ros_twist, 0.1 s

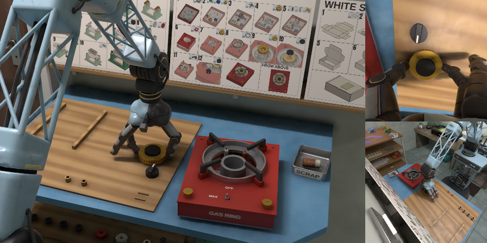R 732 46 38, -1 0 -100, -17 99 0, 78, tips 0 -53 176, 30 107 170, 0 48 178, -30 108 170. Camera -261 -446 857, 78 31 -55, 37 -93 0

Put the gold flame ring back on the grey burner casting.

twist: {linear: {x: 0.000, y: 0.000, z: 0.143}, angular: {x: 0.00, y: 0.00, z: 0.00}}
gripper: {position: 0.064}
thumb: {thumb_x: 0.000, thumb_y: 0.000, thumb_z: 0.000}
index: {index_x: 0.000, index_y: -0.016, index_z: 0.008}
middle: {middle_x: 0.000, middle_y: 0.000, middle_z: 0.000}
ring: {ring_x: 0.000, ring_y: -0.027, ring_z: 0.012}
